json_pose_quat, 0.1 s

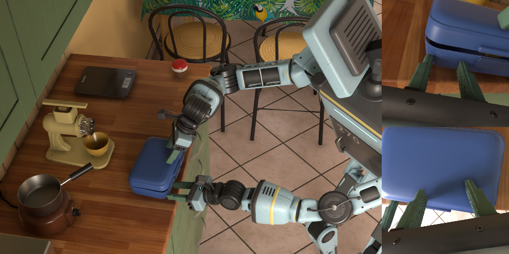R 583 -373 95, 39 -23 -89, -53 -85 -1, 60. L 632 -283 22, 54 -79 -29, -83 -56 1, 39. Camera 1207 772 1484, -38 -61 -70, -82 56 -4
{"right": {"position": [0.583, -0.373, 0.095], "rotation": [0.059, 0.935, -0.267, 0.225], "gripper": 0.060}, "left": {"position": [0.632, -0.283, 0.022], "rotation": [0.280, 0.711, -0.373, 0.526], "gripper": 0.039}}

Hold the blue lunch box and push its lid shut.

{"right": {"position": [0.583, -0.372, 0.087], "rotation": [0.059, 0.936, -0.266, 0.224]}, "left": {"position": [0.632, -0.284, 0.022], "rotation": [0.280, 0.712, -0.373, 0.525]}}
